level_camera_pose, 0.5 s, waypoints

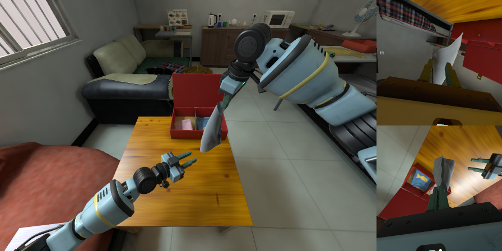R 139 279 389, -8 98 16, -63 7 -78, 2. L 13 497 296, 82 18 55, -56 -1 83, 30. Base. Head 0 45. Camera 1234, 0 71 71, 100 0 0
R535570347492598516437507422002 L503624324582518555444499583030 B500500500 E500500

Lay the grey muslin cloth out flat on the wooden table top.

R535570348495598517423507436000 L506624323 E501500
